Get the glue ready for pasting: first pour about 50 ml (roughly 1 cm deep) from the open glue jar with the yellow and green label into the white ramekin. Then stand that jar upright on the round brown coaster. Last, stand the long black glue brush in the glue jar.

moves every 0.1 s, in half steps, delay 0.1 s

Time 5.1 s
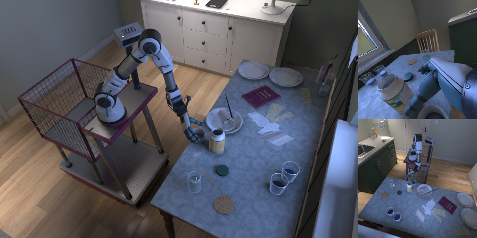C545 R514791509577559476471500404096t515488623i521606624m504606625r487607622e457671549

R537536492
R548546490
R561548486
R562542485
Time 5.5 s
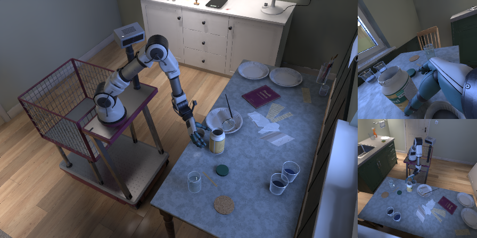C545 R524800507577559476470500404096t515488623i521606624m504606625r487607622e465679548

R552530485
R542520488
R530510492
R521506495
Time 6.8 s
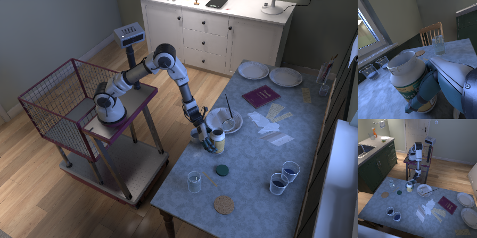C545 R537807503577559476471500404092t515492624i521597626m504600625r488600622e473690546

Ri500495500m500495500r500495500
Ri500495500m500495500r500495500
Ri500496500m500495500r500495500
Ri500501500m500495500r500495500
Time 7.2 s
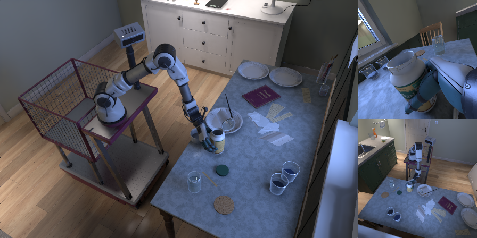C545 R537807503577559476470500404086t515491624i521592625m504593625r488593622e473690546

Rt500503501i500499500m500499500r500494500
Rt500516503i500492501m500497500r500496500
Rt500530503i500484500m500493499
Rt501541501i499479499m500490499r500495500
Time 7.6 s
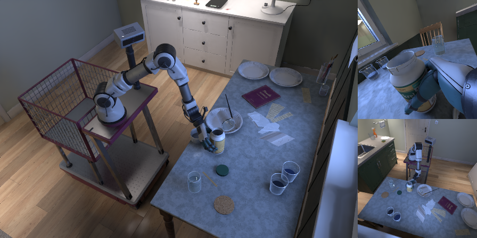C545 R537807503577559476471500404083t515493625i521591626m504592625r488589622e473690546

Rt501536501i499479499m500489499r500494500
Rt501532500i499478499m500487499r500493500
Ri500478499r500493500
hold
Rr501493500
R499494502
R499480502
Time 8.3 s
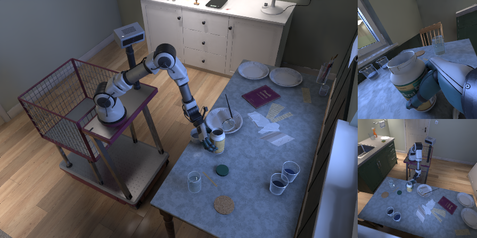C545 R537807503577559476470499404075t516499625i521589626m504590625r488588622e473690546

R499460502501500498500
R498436499
R497422500
R497430500
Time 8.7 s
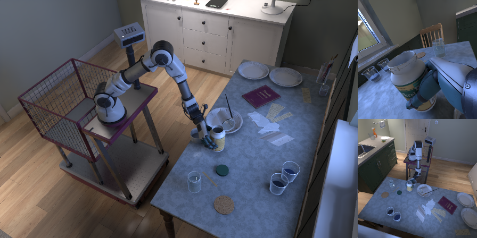C545 R537798503577559476470500404075t515499625i521589626m504590625r488588622e466681546

R497448500
R499474502
R499488502
hold
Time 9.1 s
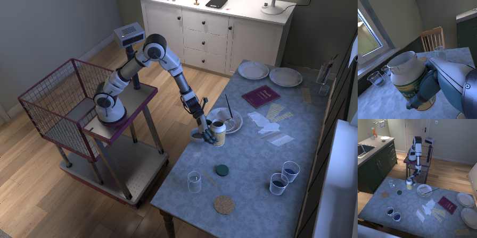C545 R537790503577559476471500404075t515499625i521589626m504590625r488588622e462676547

hold
R484490509501500506500
R471484517502502514500
R457478526503502524500
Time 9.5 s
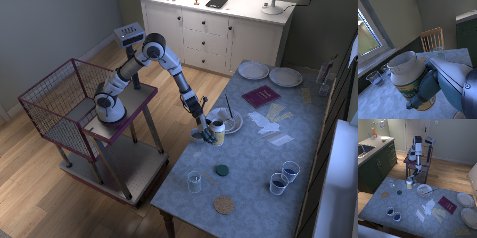C545 R534789504574563476470500405075t515499625i521589626m504590625r488588622e460674547

R444478532505504531500
R438482537508504535500
R436484539505504538500
R435490537507504539500
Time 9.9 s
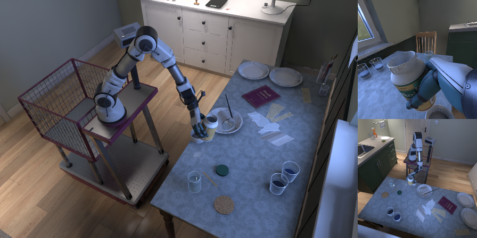C545 R522786511558578477468496405075t515499625i521589626m504590625r488588622e453667549

R439496535507506539500t501535499m500490499r500495500
R440500534507506539500
R440504536507504539500
R442506535507504539500
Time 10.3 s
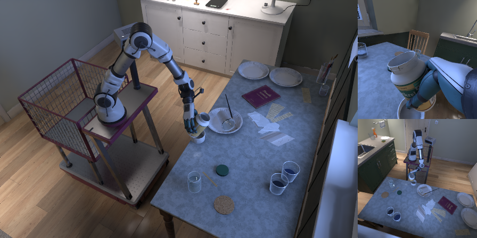C545 R506787519530593480466491406075t515500626i521589626m504591625r487588622e447663550

R444508532507504539500
R447516531507504539500
R451522529505506538500
R456528525505506538500
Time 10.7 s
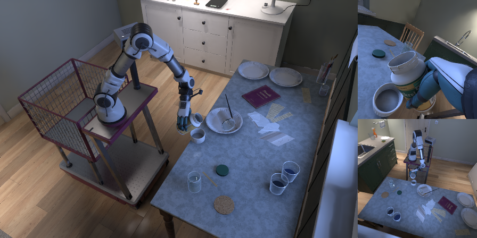C545 R494792526501599484466485407075t515500626i521589626m504591625r487588622e450665549

R466530520506504533500
R475526514506502526500
R483518510505502518500
R491506506501502508500
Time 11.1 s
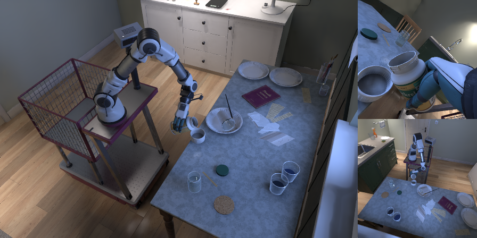C545 R488798529483598488468482407075t516500626i521589626m504591625r487588622e456670548

R496500502
hold
hold
hold
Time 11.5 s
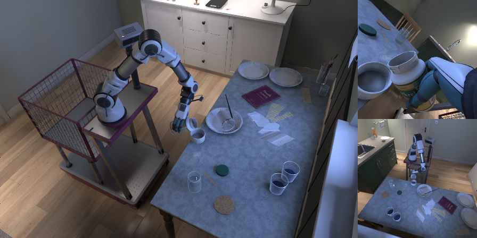C545 R487799530480597488467482407075t516500626i521589626m504590625r487588622e457671548

hold
hold
hold
hold
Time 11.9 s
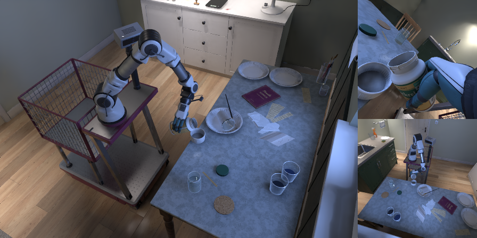C545 R487799529480597488467482407075t516500626i521589626m504590625r487588622e457671548

hold
R499496502501498506500
R502496501503498509500
R502496501504498515500
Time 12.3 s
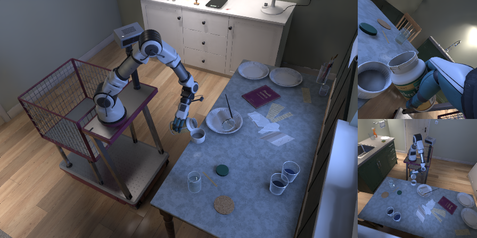C545 R487799530478597488469482407075t516500626i521589626m504590625r487588622e458672548

R502494501505498518500
R502494501506498519500
R503492502506500519500
R502492501505500518500
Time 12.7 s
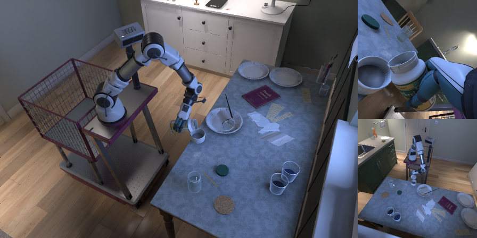C545 R487799530464593492472481406075t516500626i521589626m504590625r487588622e461675545

R502492501504500512500
R499494502501500506500
hold
hold
